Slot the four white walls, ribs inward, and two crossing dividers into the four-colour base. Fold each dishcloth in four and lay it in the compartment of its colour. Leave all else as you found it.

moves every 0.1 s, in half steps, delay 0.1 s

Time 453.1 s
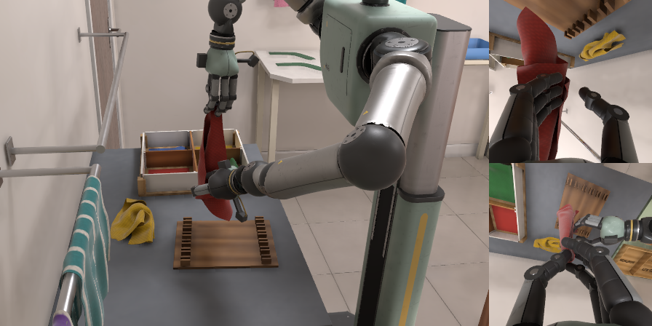C526 R486611546492600496546500411000t500493645i523496645m500511649r477496644e496519621 L478657533445547569422500437026t500523645i523479646m500479647r477479647e551585427

L498498499
L496500499
L496500499
L496498499
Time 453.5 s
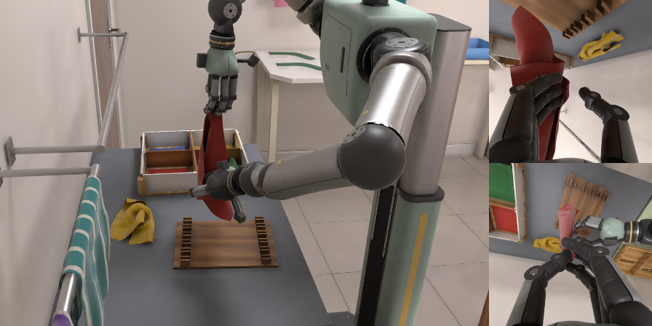C526 R486611546492600496546500411000t500493645i523496645m500511649r477496644e496519621 L477658533445547569422500437026t500523645i523479646m500479647r477479647e551585427

L494498501
L494500501
L496502501
L497500503
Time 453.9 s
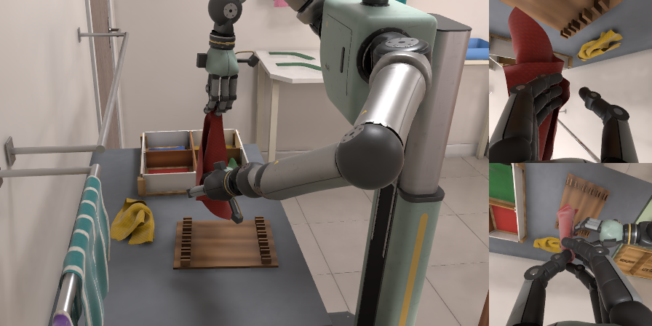C526 R486611546492600496546500411000t500493645i523496645m500511649r477496644e496519621 L475658532445547569422500437026t500523645i523479646m500479647r477479647e550585428

hold
L499498502
hold
hold
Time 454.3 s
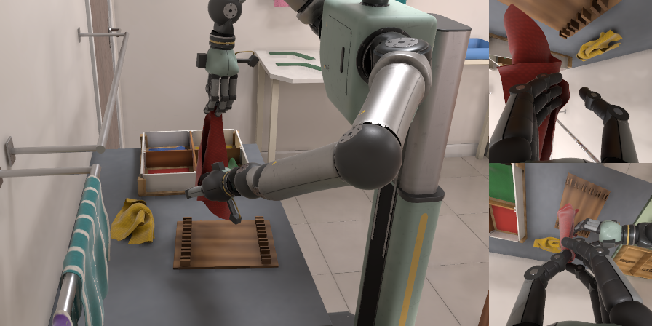C526 R486611546492600496546500411000t500493645i523496645m500511649r477496644e496519621 L475658532445547569422500437026t500523645i523479646m500479647r477479647e550585428

hold
L503500503
L501500504
L499502504
L499502506
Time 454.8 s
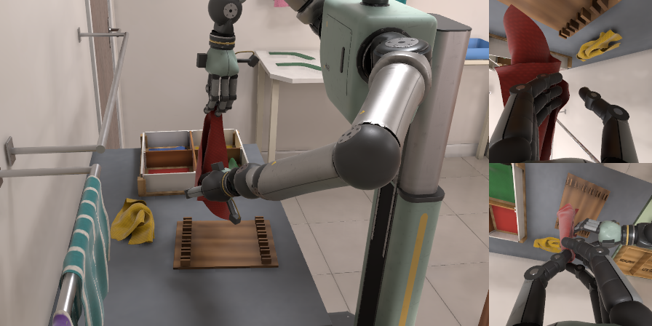C526 R486611546492600496546500411000t500493645i523496645m500511649r477496644e496519621 L474658532445547569422500437026t500523645i523479646m500479647r477479647e549585428

L500502508
L498504509
L498504509
L498502509
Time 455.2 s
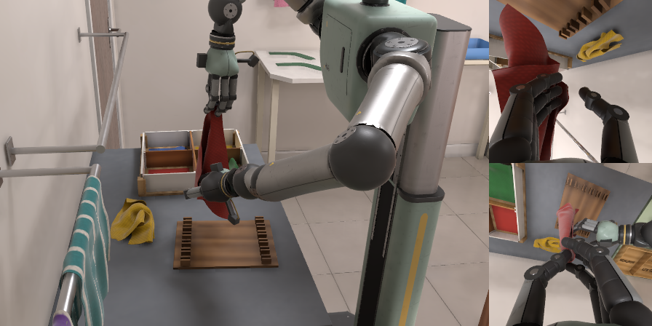C526 R486611546492600496546500411000t500493645i523496645m500511649r477496644e496519621 L474659533445547569422500437026t500523645i523479646m500479647r477479647e548586429

L499502506
L499502506
L499502506
hold
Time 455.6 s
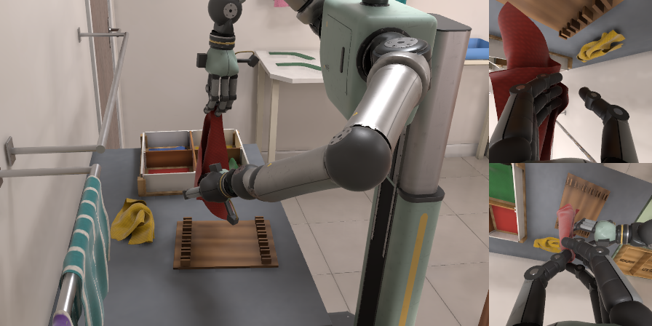C526 R486611546492600496546500411000t500493645i523496645m500511649r477496644e496519621 L473660535445547569422500437026t500523645i523479646m500479647r477479647e547586430

hold
hold
hold
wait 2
L501496506
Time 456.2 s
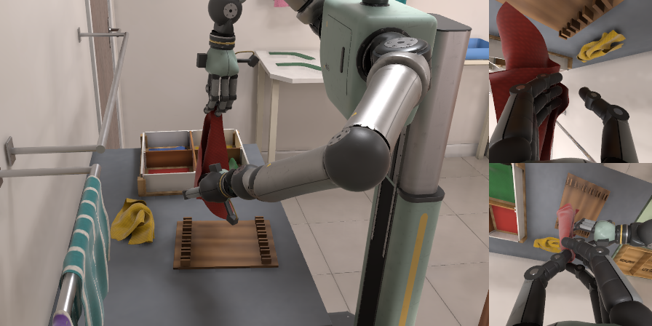C526 R486611546492600496546500411000t500493645i523496645m500511649r477496644e496519621 L473660535445547569422500437026t500523645i523479646m500479647r477479647e546587430

L500492508
L500490508
L500492508
L500492508
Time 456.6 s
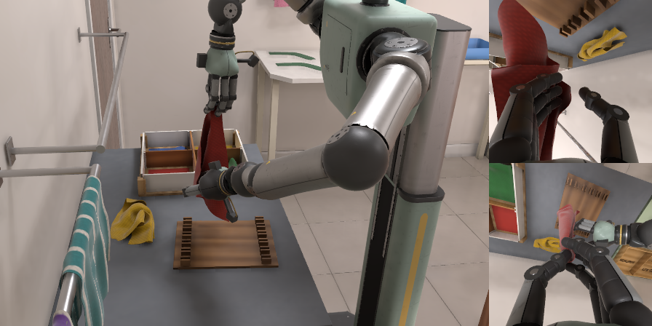C526 R486611546492600496546500411000t500493645i523496645m500511649r477496644e496519621 L472659536445547569422500437026t500523645i523479646m500479647r477479647e546586430

hold
L501496504
Lt500497500i500501500m500502500r500502500
Lt500494500i500505500m500505500r500505500
hold
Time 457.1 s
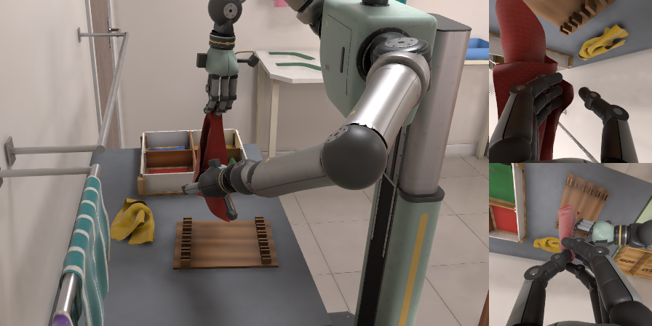C526 R486611546492600496546500411000t500493645i523496645m500511649r477496644e496519621 L472658537445547569422500437024t500522645i523479646m500480647r477480647e545586430

Lt500494500i500505500m500505500r500505500
Lt500494500i500505500m500505500r500505500
Lt500494500i500505500m500505500r500505500
Lt500494500i500505500m500505500r500505500
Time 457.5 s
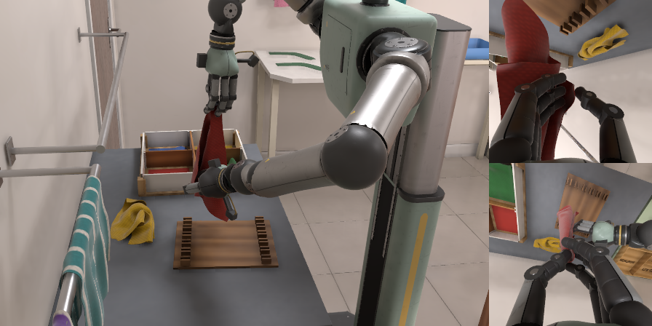C526 R486611546492600496546500411000t500493645i523496645m500511649r477496644e496519621 L472658537445547569422500437011t500515645i523485647m500486647r477486647e545586430

Lt500494500i500505500m500505500r500505500
Lt500494500i500505500m500505500r500505500
Lt500494500i500505500m500505500r500505500
Lt500494500i500505500m500505500r500505500
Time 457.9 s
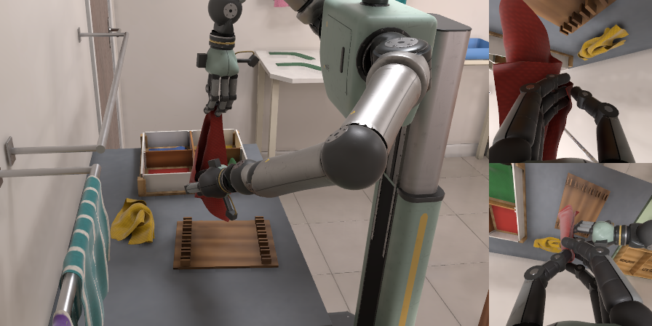C526 R486611546492600496546500411000t500493645i523496645m500511649r477496644e496519621 L472658537445547569422500437000t500509646i523491647m500491647r477491647e545586430

Lt500493499i500505500m500506499r500505500
Li500505500m500508499r500505500
Lt500497499i500505500m500503499r500505500
Lt500493497i500501499m500506497r500502499
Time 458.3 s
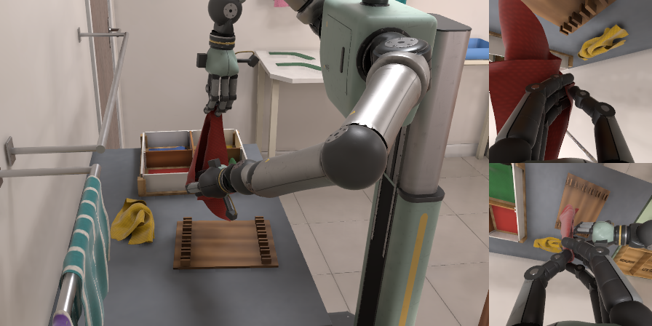C526 R486611546492600496546500411000t500493645i523496645m500511649r477496644e496519621 L472658537445547569422500437000t500507647i523496647m500491649r477496647e545586430

Lt500489495i500502498m500508496r500503498
Lt500486494i500503498m500510496r500504498
Lt500487494m500511496
Lr500502499
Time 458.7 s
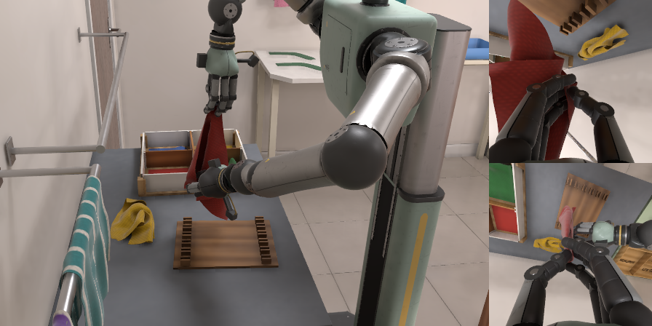C526 R486611546492600496546500411000t500493645i523496645m500511649r477496644e496519621 L472658537445547569422500437000t500504646i523500645m500489649r477500645e545586430

hold
hold
hold
hold
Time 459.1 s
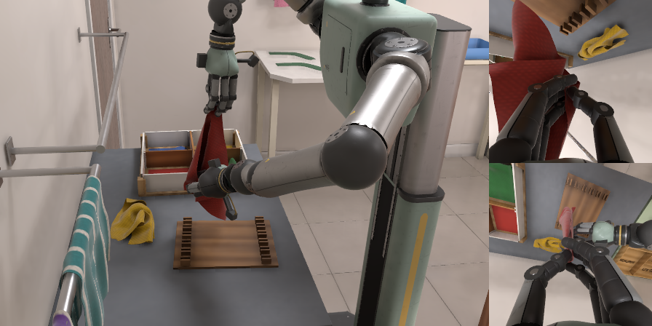C526 R486611546492600496546500411000t500493645i523496645m500511649r477496644e496519621 L472658537445547569422500437000t500504646i523501645m500489649r477501645e545586430

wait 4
R501498504498498500500 L502496500498502500500
R501498504498496500500 L501494496496502499500
R501498504500492500500 L501490494495504497500
R501498504500490500500 L502488489495504495500
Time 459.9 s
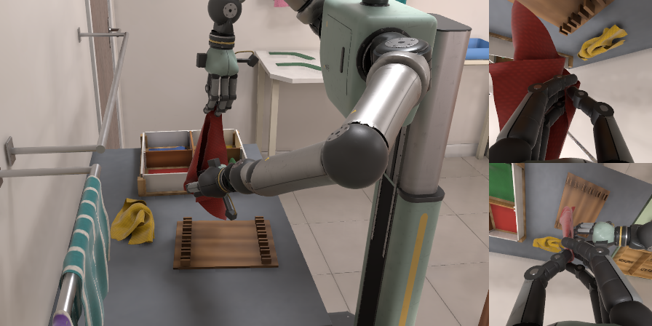C526 R485611546492600495547500412000t500493645i523496645m500511649r477496644e496519622 L472658536445548568422499438000t500504646i523501645m500489649r477501645e545585430

R501498504500488500500 L501486485493506496500
R499498504500484502500 L500484484490508494500
R497498505500482502500 L497480480488510493500
R497500505500480500500 L496478476486510493500
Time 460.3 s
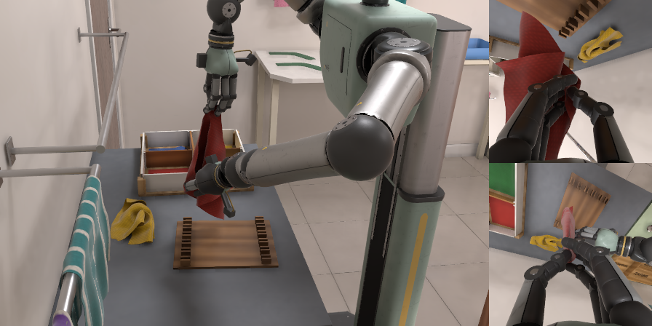C526 R485611546493600495554500416000t500493645i523496645m500511649r477496644e497519622 L472656533450553568419499441000t500504646i523501645m500489649r477501645e547581429

R499500504500478500500 L498478474486512491500
R499500504500478500500 L498476474486512491500
R497500507500478500500 L498476476484512492500e491462504
R496500507500478500500 L499476478484512492500e485458508
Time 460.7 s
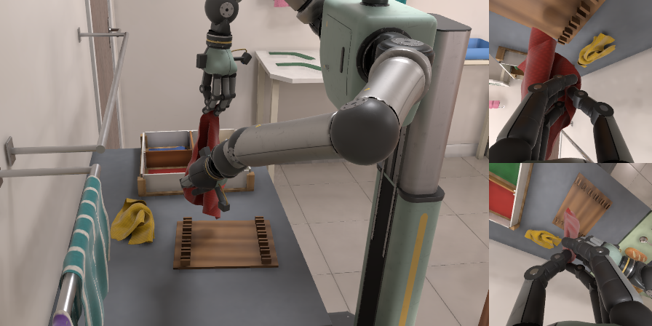C526 R484611547494600494568500427000t500493645i523496645m500511649r477496644e497519623 L472651527460563566414499449000t500504646i523501645m500489649r477501645e547574428

R496500507498478500500 L497476480484510492500e485464508
R496502507498478500500 L495476481484510492500
R494504510500480500500 L496476482484510494500
R494506510500478500500 L498474484484512494500t500490495
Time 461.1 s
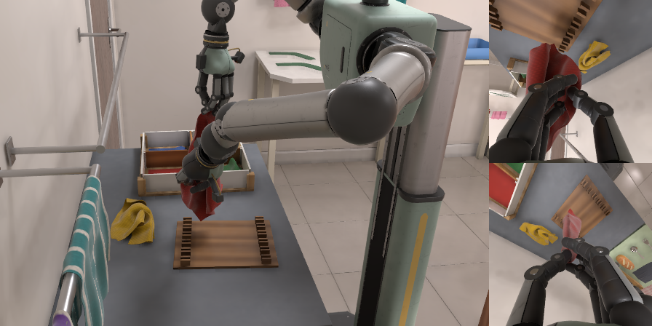C526 R483611548495600493578500438000t500493645i523496645m500511649r477496644e496519625 L471647522468572561411499455000t500503646i523501645m500489649r477501645e545566429

R494506508500478502500 L498476484482512492500
R492506510500478502500 L497474486482510494500
R491506513500480500500e501500504 L499474486482510494500
R491508513500478500500e501500504 L496474484482510494500
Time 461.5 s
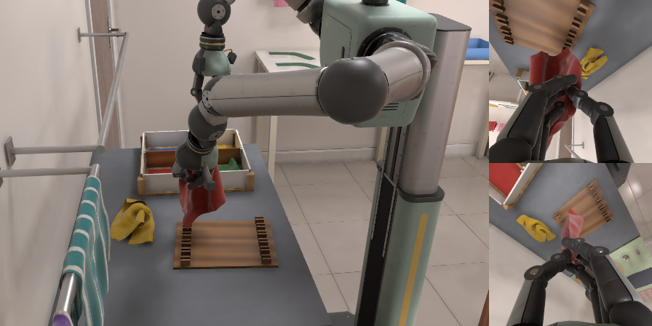C526 R481613549495600492587500451000t500493645i523496645m500511649r477496644e496519626 L471642517477581554407499463000t500503646i523501645m500489649r477501645e542559432

R490510511498478500500e497504505 L497476488482512494500
R490512511498480500500 L497476488480512494500
R489514513500480500500 L498478490480510494500
R487518513500480500500 L498482490480510494500
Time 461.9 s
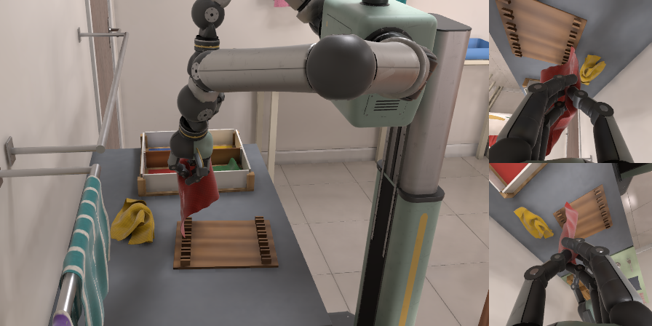C526 R478616551497600491595500468000t500493645i523496645m500511649r477496644e496520628 L470636513486589543404499471000t500503645i523501645m500489649r477501645e537551437

R485522514498480500500 L498486492480512494500
R483524514499480502500 L497488497483512496500
R483526516500482502500 L498490499483512496500
R483528514500484500500 L498492499483512496500e470470540
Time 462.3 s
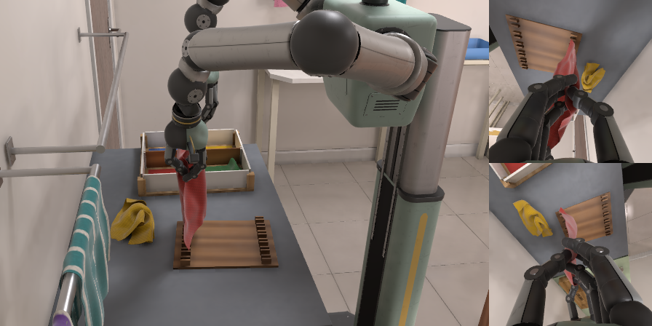C526 R474621554498600491599500483000t500493645i523496645m500511649r477496644e494522630 L469633511493595532402499480000t500503645i523501645m500489649r477501645e531545443

R481528515498484500500 L498494500483512498500e472472539
R481526515499484502500 L498496500484510500500
R485526514498488500500 L499498502485508499500
R488522511498490500500 L499496502487508499500
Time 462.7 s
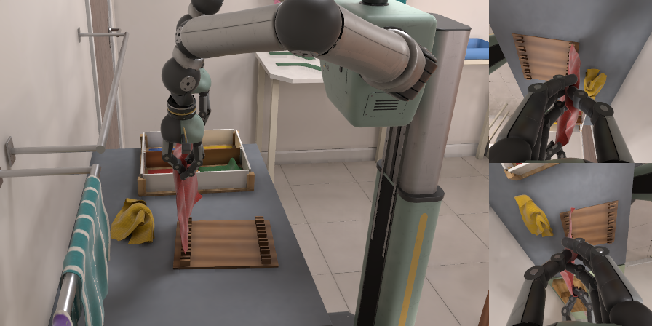C526 R470627556499600490600500496000t500493645i523496645m500511649r477496644e492525630 L468632510497598520401499488000t500503645i523501645m500489649r477501645e526539450

R490518509500490502500 L500496500489506498500
R491514506500492502500 L500498500492506500500
R495510505500494500500 L500498502494504499500
R497506505500496500500 L502498501496502499500
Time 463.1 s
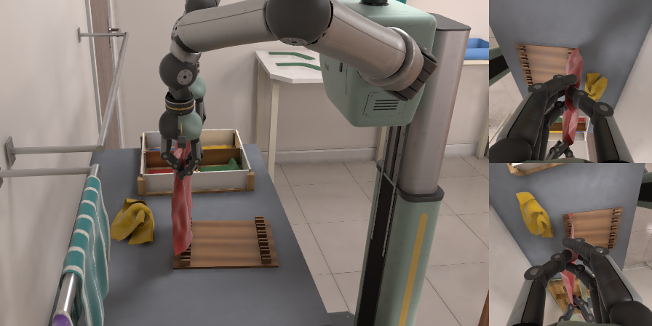C526 R467632558500599490600500503000t500493645i523496645m500511649r477496644e491528631 L468632510499599512400499494000t500503645i523501645m500489649r477501645e523537455

hold
R502500501
hold
hold
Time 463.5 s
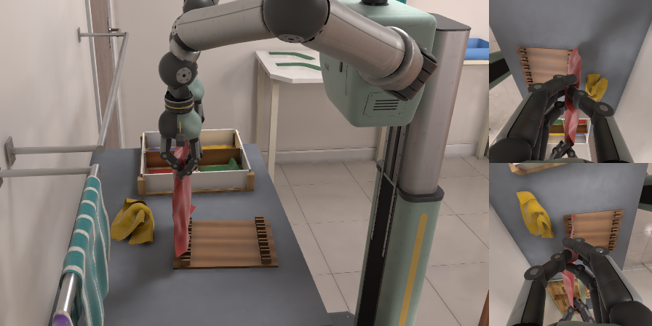C526 R466633559500599490600500505000t500493645i523496645m500511649r477496644e490528631 L468632510499599510400500495000t500503645i523501645m500489649r477501645e522536457

hold
hold
hold
hold
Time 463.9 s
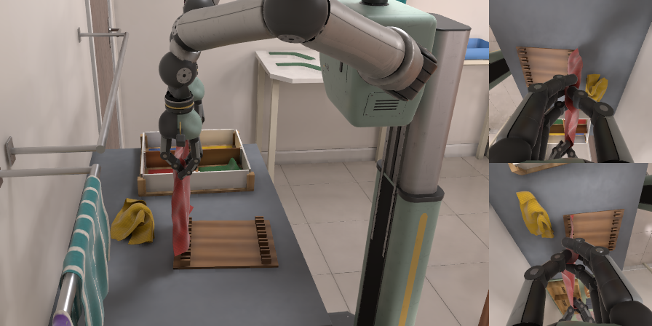C526 R466633558500599490600500505000t500493645i523496645m500511649r477496644e490528631 L468632510499599510400500495000t500503645i523501645m500489649r477501645e522536457

hold
hold
hold
hold
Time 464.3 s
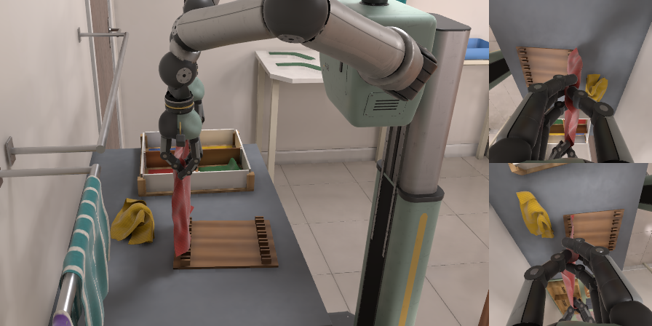C526 R466633558500599490600500505000t500493645i523496645m500511649r477496644e490528631 L468632510499599510400500495000t500503645i523501645m500489649r477501645e522536457

hold
hold
hold
hold
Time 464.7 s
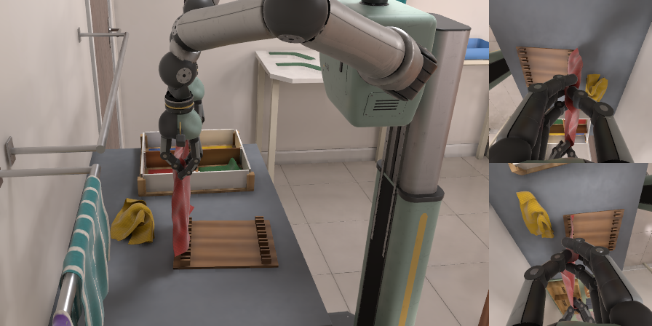C526 R466633558500599490600500505000t500493645i523496645m500511649r477496644e490528631 L468632510499599510400500495000t500503645i523501645m500489649r477501645e522536457

hold
hold
hold
hold
hold
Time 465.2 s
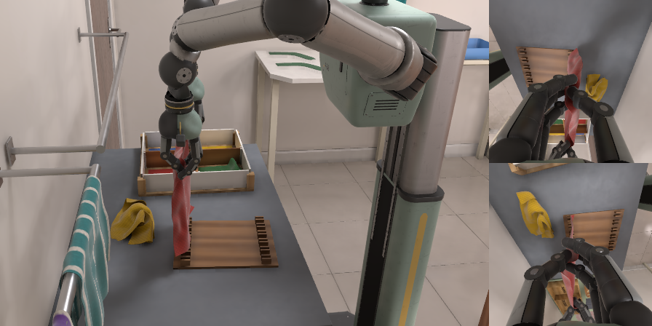C526 R466633558500599490600500505000t500493645i523496645m500511649r477496644e490528631 L468632510499599510400500495000t500503645i523501645m500489649r477501645e522536457

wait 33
R504502501 L504502501
R504508501 L507508503
R507514503500500502500 L507512503499500502500
R509518502 L509516502
